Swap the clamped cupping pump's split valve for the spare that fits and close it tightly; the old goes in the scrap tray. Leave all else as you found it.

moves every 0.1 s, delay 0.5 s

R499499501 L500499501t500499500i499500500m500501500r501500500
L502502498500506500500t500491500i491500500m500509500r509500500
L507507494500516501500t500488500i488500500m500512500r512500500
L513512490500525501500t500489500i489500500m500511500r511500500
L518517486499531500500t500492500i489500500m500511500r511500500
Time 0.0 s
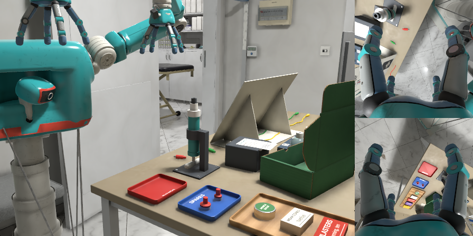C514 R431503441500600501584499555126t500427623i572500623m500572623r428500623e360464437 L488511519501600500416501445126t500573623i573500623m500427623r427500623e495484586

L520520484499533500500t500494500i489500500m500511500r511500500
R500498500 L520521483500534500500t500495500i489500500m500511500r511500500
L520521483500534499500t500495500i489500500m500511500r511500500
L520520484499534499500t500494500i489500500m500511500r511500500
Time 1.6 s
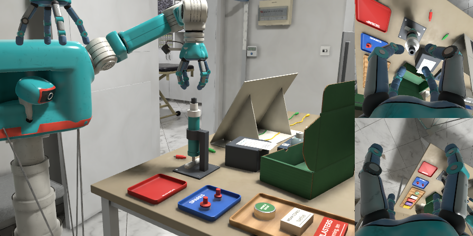C514 R431503441500600501584499555126t500427623i572500623m500572623r428500623e360464437 L512537498499600501454499589049t500534623i528500622m500472622r472500622e500482570

hold
L499497501
hold
L499498501
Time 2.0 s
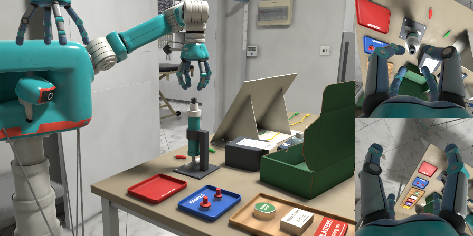C514 R431503441500600501584499555126t500427623i572500623m500572623r428500623e360464436 L513537498499600500454500589051t500533623i532500623m500468623r468500623e500483570

hold
hold
L499505499500502499500
L499513498501503499500e500498496
L500522498501504500500
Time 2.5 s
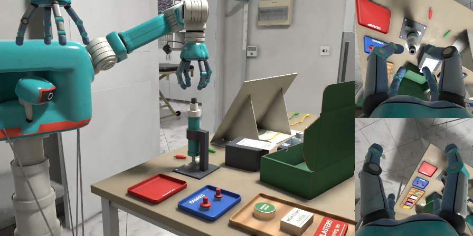C514 R431503441500600501584499555126t500427623i572500623m500572623r428500623e360464436 L512536498499600500454500589053t500533623i533500623m500467623r467500623e500483570

L500527498500504500500
L500528500499504500500
L499525501499504500500
L499519501500504500500
L499513501500505499500
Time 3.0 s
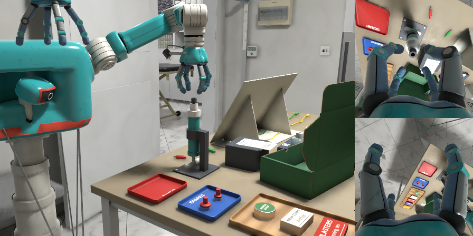C514 R430503441500600501584499555126t500427623i572500623m500572623r428500623e360464436 L512542497500600501458499591053t500533623i533500623m500467623r467500623e500482569

L500509501500504499500
L500506501500503500500
hold
hold
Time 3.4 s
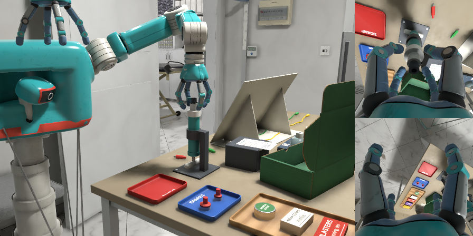C514 R431503441500600501584499555126t500427623i572500623m500572623r428500623e360464436 L512554497500600500464500593053t500533623i533500623m500467623r467500623e502485568

hold
L499498501500498500500t500495500i495500500m500505500r505500500
L499499501500497500500
L500499500500497500500t500495500
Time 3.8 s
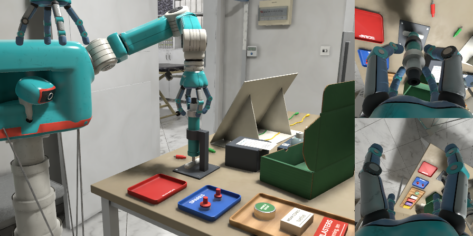C514 R431503441500600501584499555126t500427623i572500623m500572623r428500623e360464436 L512557497500600500468500595053t500533623i533500623m500467623r467500623e502486567

L500499500500496500500t500495500i495500500m500505500r505500500
L499498501500495500500t500495500i496500500m500504500r504500500
L499498501500494500500t500495500i496500500m500504500r504500500
L500498500500492500500t500501500i495500500m500500501r499500500
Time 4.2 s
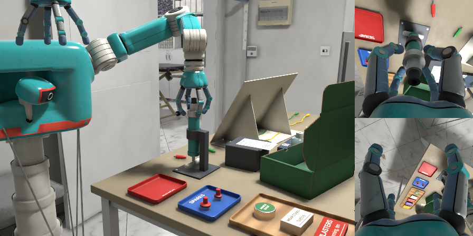C514 R431503441500600501584499555126t500427623i572500623m500572623r428500623e360464436 L512557497500600500466500594046t500530623i530500623m500470623r470500623e502486567

L500499500500487500500t500493497i492500497m500509497r509500497e499497499
L499499500500474500500t500479490i473500486m500528486r528500486
L499499501500462500500t500473485i466500478m500535478r536500478
L500498501500452500500t500471483i464500475m500537475r537500475
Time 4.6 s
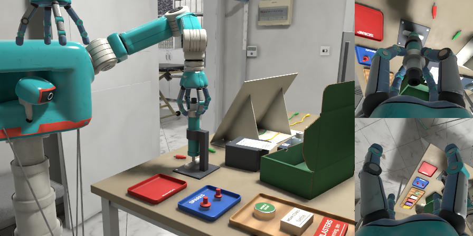C514 R431503441500600501584499555126t500427623i572500623m500572623r428500623e360464436 L512557497500600501459500591039t500525624i526500623m500473623r473500623e502486567

L500498501500445499500t500469480i461500471m500540471r540500471
L499498501500442499500t500467477i458500466m500542466r542500466
L499498501499442499500
L500497501499441500500
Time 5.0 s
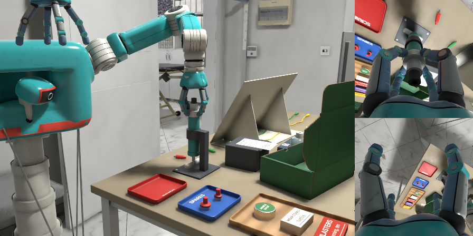C514 R431503441500600501584499555126t500427623i572500623m500572623r428500623e360464436 L512557497500600501422499563033t500523623i523500622m500476622r476500622e502485567

L500497501500441500500
L499498501500442500500
L499498501500442499500
L499497501500442499500
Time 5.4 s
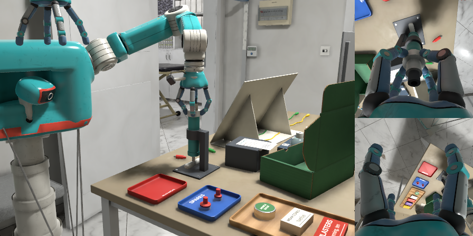C514 R431503441500600501584499555126t500427623i572500623m500572623r428500623e360464436 L512557497500600500402500481033t500522622i523500622m500477622r477500622e502485567

L499498501500442500500
L499498501500442500500
L499497501500442500500
L499498501500442499500
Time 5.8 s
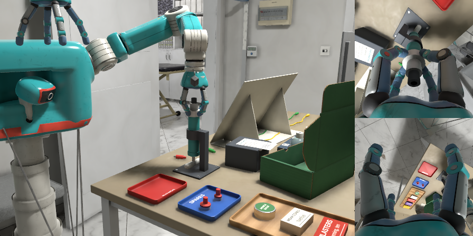C514 R431503441500600501584499555126t500427623i572500623m500572623r428500623e360464436 L512557497500600500453500412033t500522622i523500622m500477622r477500622e502485567

L499498501500441499500
L499498501500442500500
L499498501500442500500
L499498501500442500500
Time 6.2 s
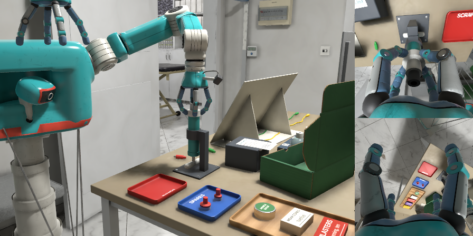C514 R431503441500600501584499555126t500427623i572500623m500572623r428500623e360464436 L512557497499600500527500404033t500522622i523500622m500477622r477500622e502486567

L499498500500442500500
L499498500500442500500
L499498500500441500500
L499498500500442500500
